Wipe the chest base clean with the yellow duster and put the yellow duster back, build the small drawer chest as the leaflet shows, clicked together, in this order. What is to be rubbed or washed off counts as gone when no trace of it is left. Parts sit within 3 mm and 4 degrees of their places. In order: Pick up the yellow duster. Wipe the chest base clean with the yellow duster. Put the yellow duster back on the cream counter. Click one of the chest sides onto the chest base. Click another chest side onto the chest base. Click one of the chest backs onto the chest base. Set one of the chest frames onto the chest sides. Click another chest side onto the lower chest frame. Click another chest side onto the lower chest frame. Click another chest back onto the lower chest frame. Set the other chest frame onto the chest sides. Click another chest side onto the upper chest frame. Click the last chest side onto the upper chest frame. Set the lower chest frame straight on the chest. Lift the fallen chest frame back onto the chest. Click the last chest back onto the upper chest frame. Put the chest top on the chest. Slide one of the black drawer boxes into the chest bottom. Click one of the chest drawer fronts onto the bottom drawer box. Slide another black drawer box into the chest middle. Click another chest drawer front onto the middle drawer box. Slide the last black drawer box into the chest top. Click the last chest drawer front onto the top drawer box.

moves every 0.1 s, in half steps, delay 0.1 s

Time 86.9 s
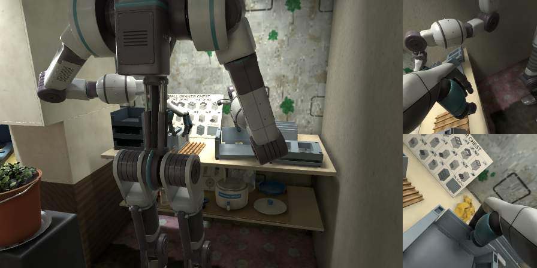C515 R551594622518598503502497600000t520551652i525569654m507569655e562576488 L473586574501600501401501513027t521466653i530419654m506418654e336525559

R499532496
R499536496
R499540496
R501544496
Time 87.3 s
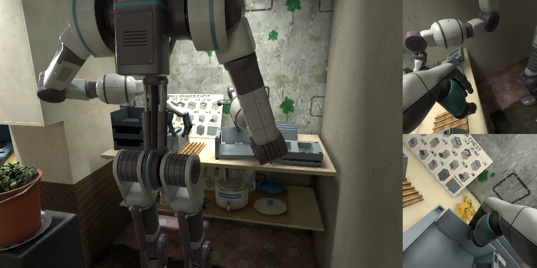C515 R551594622518598504502496600000t519551651i525570654m506569655e562576488 L472586574501600501401501513027t521466653i530419654m506418654e336525559

R502502501500500500500 L501502504
hold
L503496505
R500504502
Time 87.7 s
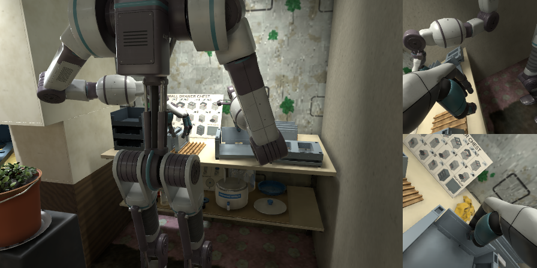C515 R551594623518598504502496600000t520551651i525570655m507570655e562577488 L473587574501600500401501513027t521466653i530419654m506418654e336525559

hold
hold
R501494496504500499500
R500484494508500500500
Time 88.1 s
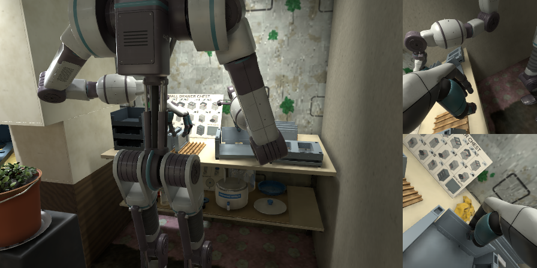C515 R551594623518598504502495600000t520551651i525570655m507570655e562576487 L473586574501600501401501513027t521466653i530419654m506418654e336525559

R500486492510500499500
R498496492508500500500
R498504492
hold
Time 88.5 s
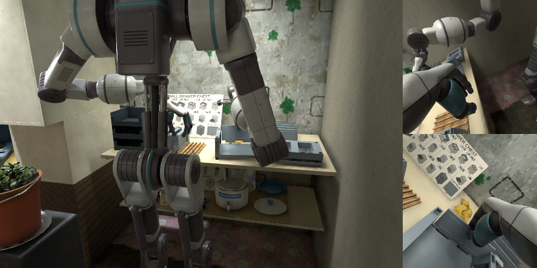C515 R551591621518598510502489599000t520551651i525570655m507570655e562577483 L473586574501600501401501513027t521466653i530419654m506418654e336525559

hold
R500502500
hold
hold
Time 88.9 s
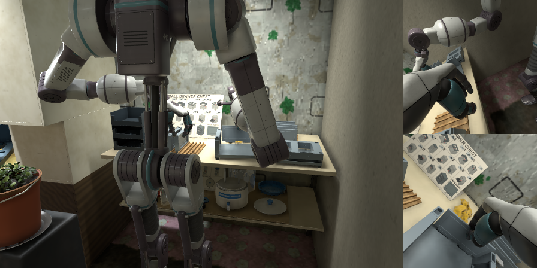C515 R551591621518598510502489599000t520551651i525570655m507570655e562577483 L473586574501600501401501513027t521466653i530419654m506418654e336525559

hold
hold
R500506498
R500510498
R500510498
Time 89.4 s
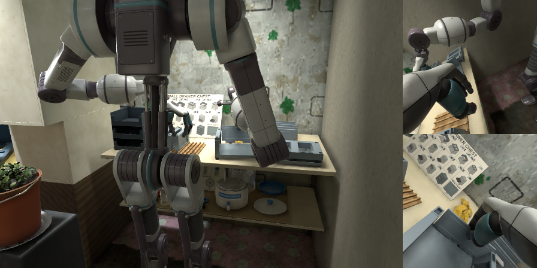C515 R551592621518598510502489599000t520551651i525570655m507570655e562577483 L473586574501600501401501513027t521466653i530419654m506418654e336525559

hold
hold
hold
R500502498502500501500
R500504494506500500500
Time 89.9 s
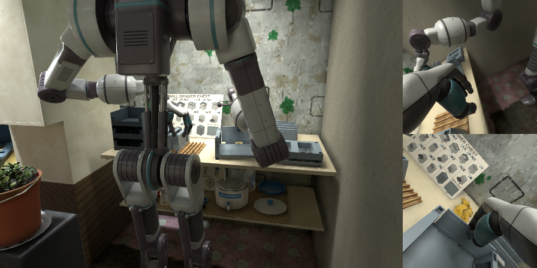C515 R550593621518598511502489599000t520551651i525570655m507570655e562577482 L473586574501600501401501513027t521466653i530419654m506418654e336525559

R500506492510498499500
R498506490510498499500
R499506494508500500500
R500508498
